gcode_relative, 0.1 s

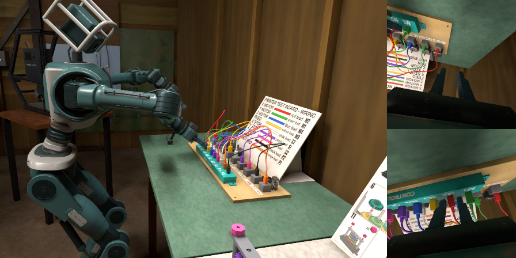R 552 -86 61, 79 -1 -61, 1 100 0, 26. L 501 130 197, 71 -1 -71, 1 100 -1, 26. Base. Camera 161 -1305 467, 26 93 -25, 97 -26 3

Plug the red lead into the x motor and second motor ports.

T1 G91 G1 X-8.9 Y0.0 Z10.2 A0.0 B0.0 C0.0 S60.0
